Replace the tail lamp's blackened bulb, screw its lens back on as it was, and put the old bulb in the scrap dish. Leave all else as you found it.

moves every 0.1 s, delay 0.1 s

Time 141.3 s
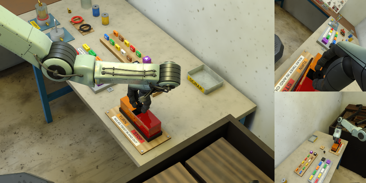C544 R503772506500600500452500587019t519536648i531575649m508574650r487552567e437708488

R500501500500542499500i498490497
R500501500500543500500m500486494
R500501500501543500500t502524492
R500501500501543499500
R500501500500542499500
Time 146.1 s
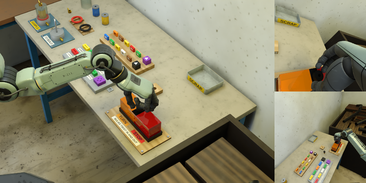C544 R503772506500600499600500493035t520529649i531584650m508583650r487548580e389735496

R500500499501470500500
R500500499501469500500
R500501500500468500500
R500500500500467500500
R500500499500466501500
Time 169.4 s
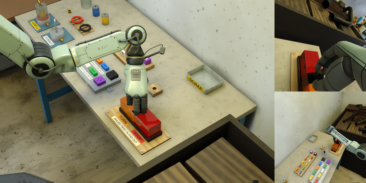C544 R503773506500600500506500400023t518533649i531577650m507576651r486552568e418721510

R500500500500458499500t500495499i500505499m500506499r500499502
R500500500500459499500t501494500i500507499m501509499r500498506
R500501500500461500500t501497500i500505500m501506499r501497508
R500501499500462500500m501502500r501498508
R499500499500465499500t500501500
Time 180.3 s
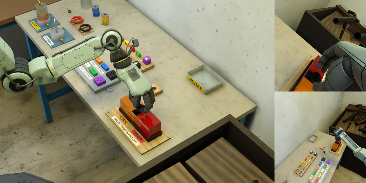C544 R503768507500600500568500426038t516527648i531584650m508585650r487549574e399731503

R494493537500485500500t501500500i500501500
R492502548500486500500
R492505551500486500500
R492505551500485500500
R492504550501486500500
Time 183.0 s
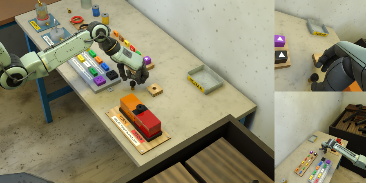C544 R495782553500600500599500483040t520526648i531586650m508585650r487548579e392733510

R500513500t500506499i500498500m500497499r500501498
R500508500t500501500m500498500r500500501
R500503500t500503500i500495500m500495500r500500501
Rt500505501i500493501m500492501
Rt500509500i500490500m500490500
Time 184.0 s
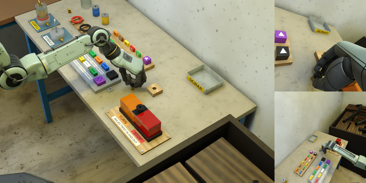C544 R495787554500600500599500483017t520536649i531573650m508572650r487548579e391733509

Rt501512497
R500495500t501513497i499494499m499494498r500500496
R500483500i499494498r500500497
R502471500r500500497
R507461499i499493498r500501497
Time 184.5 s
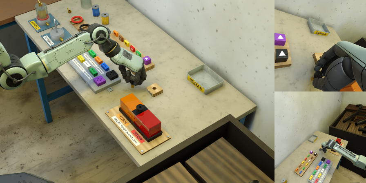C544 R495782554500600500599500483015t520538648i531572650m508571650r487548574e391733509

R517462497500498500500
R534476495500494500500r500501497
R546491494500492501500
R550499493500492500500r500501497
R551501493500492500500
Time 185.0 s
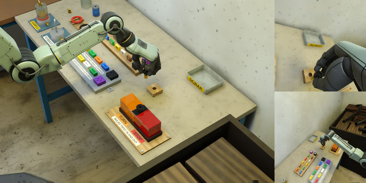C544 R512769551500600500600500492014t520538648i531572650m508571650r487550569e403728512

R550502493500492499500
R549501493500492499500r500501499
R546502493500493499500
R543502494501493499500
R535502495501494499500
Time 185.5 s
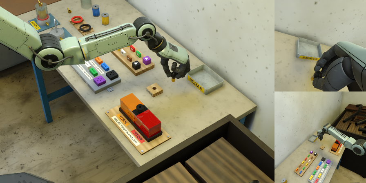C544 R539770547499600500600501507014t520538648i531572650m508571650r487551567e426715514

R526501496500496499500
R514501498500498499500
hold
hold
hold
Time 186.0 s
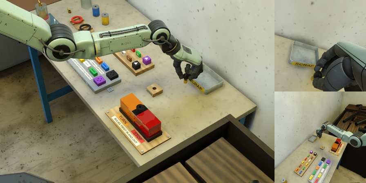C544 R548770546500600500599500512014t520538648i531572650m508571650r487551567e437705514

hold
hold
hold
R499500501
hold
hold
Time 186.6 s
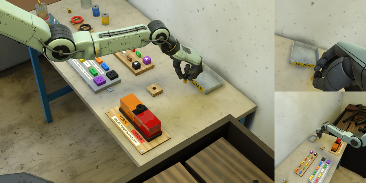C544 R548770546500600500599500512014t520538648i531572650m508571650r487551567e436706514

hold
B504500500
B514500500
B527500500
B539500500
B546500500
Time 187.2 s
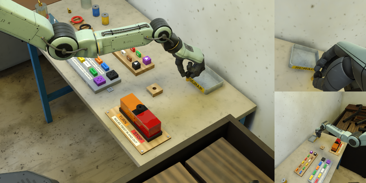C544 R552769549500600500599499512014t520538648i531572650m508571650r487551567e441706518

B546500500
B541500500
B531500500
B518500500
hold
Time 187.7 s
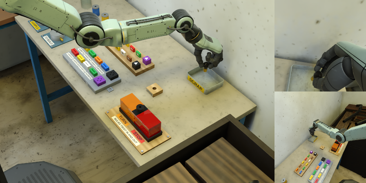C544 R572771564500600500599500512014t520538648i531572650m508571650r487551567e459706532

hold
hold
hold
hold
R498513499
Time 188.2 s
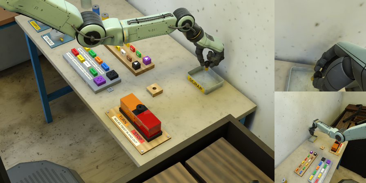C544 R572770565500600500599500512014t520538648i531572650m508571650r487551567e460706533

R495524497
R496529497
R499527499
R500523501
R500516501t502509497i498494498m500497499
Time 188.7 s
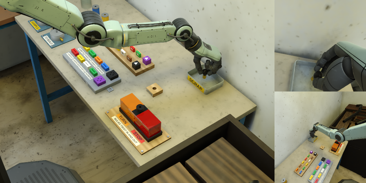C544 R571782564500600500599500512014t520538648i531572650m508571650r487551567e461705532

R500507500t501503499i499498499m500499499
Rt500499500i500501500m500501500
hold
R500502500i500501500m500501500
Rt500499500i500501500m500501500
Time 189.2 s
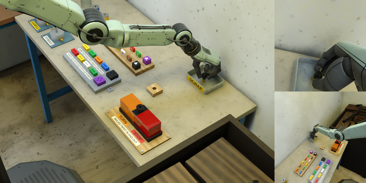C544 R571786564500600500599500512018t520536649i531574650m508572650r487551567e462703533

Rt500497500i500503500m500503500
Rt500493500i500508500m500509500r500499504
Rm500509500r500498506
Rt500498500i500504500m500505500r500499506
Rr500499507
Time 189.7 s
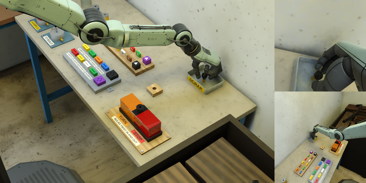C544 R571787564500600500599500512031t519530649i531581650m508581650r487550571e463703533

R500496500t500499500i500502500m501503500r500499506
R500488500t500497500i500504500m501504500
R499478500r500500502
R497468500r500500501
R491467499t500497500i500502500m500502500
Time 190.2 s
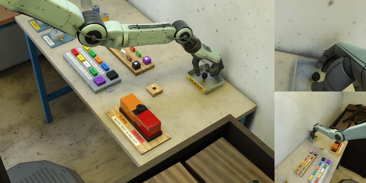C544 R571781564500600500599500512038t519528649i531585650m508585650r487549579e460706532

R483473498t500494500i500505500m500505500
R476478497t500491500i500508500m500508500
R471479497t500490500i500510500m500510500
R467479496t500489500i500510500m500511500
R465479495t500489500i500510500m500511500
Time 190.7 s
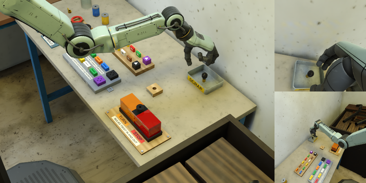C544 R558765563501600500599499512060t519517649i531596650m509596650r487549579e445719529

R464478495t500489500i500511500m500510500
R467480496t500489500i500511500m500510500
R474485497t500489500i500511500m500510500
R485491498t500489500i500510500m500511500
R495497500t500490500i500510500m500511500
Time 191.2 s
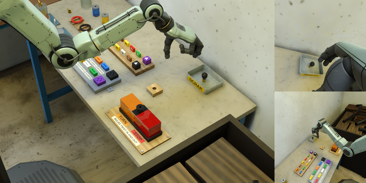C544 R542755561501600500599499512092t519500649i531612650m509611650r487549579e435725527

Rt501490499i499509499m499511500
hold
R500500500i500502499m500503500
Rt500499500
hold
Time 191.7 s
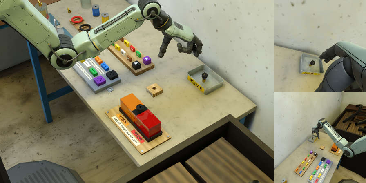C544 R541754561500600500599500512115t520487647i530624650m508626650r487549579e435726527

hold
hold
hold
hold
hold
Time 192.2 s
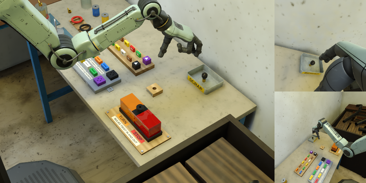C544 R541754561500600500599500512115t520487647i531620651m508626650r487549579e435726527

hold
hold
hold
hold
hold
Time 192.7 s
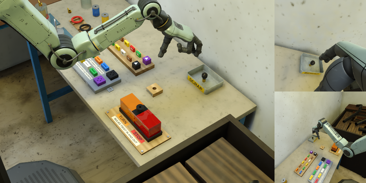C544 R541754561500600500599500512115t520487647i531620651m508626650r487549579e435726527

done
